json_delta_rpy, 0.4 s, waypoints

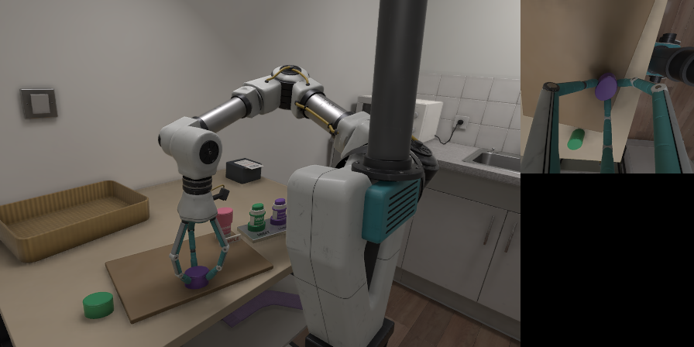R 361 38 42, 0 0 -100, -91 41 0, 39, tips 0 -26 198, 22 14 199, -22 14 199. Camera -140 418 497, 62 -71 -32, -74 -67 6

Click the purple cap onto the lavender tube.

{"arm": {"position": {"x": 1.6, "y": -7.4, "z": 41.4}, "rotation": {"roll": 0.1, "pitch": 0.1, "yaw": 1.6}, "grip": 0.14, "thumb": {"thumb_x": 0.0, "thumb_y": 17.5, "thumb_z": -5.2}, "index": {"index_x": -21.8, "index_y": -15.0, "index_z": -7.9}, "middle": {"middle_x": 22.5, "middle_y": -13.9, "middle_z": -8.4}}}
